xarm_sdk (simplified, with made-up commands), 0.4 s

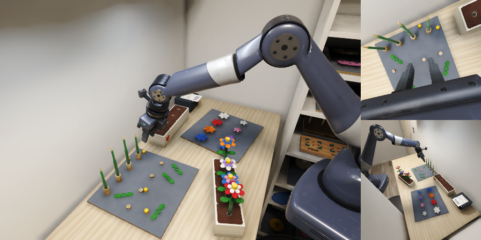R 633 309 220, 33 10 -94, 27 -96 -1, 32. Base. Camera 86 654 733, 60 -56 -57, -68 -73 -1
arm.set_servo_cartesian([633.3, 308.9, 220.4, -179.4, -20.0, 15.3])
arm.set_gripper_position(245)
base.move(0.0, 0.0, 0.0)

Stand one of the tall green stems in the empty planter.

arm.set_servo_cartesian([680.7, 346.4, 175.4, -180.0, -25.7, 19.6])
